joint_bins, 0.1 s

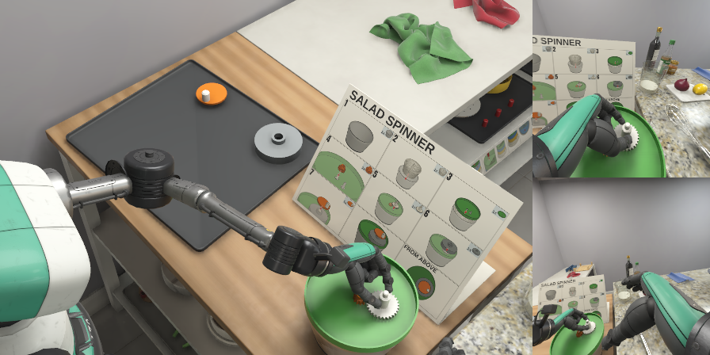R joints 21 61 26 119 -94 65 -136, 481 -305 1242, 38 69 -62, 92 -20 34, 96, tips 15 -12 123, 21 106 124, 4 106 125, -13 107 122, -28 104 102. L joints 75 15 -72 91 24 -70 112, 606 -107 1029, 31 -59 -75, -91 -42 -5, 13, tips 16 -26 124, 15 -64 126, 7 -44 65, -10 -42 58, -22 -40 52. Torso joints 271. Base. Camera 149 -546 2035, 30 58 -76, 90 -44 1

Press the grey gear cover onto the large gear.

128 128 128 128 128 128 128 255 128 128 128 128 128 128 128 128 128 128 128 128 128 128 128 130 129 131 130 131 124 126 44 128 128 128 128 128 128 128 128 129 128 128 129 128 128 129 128 128 128 128
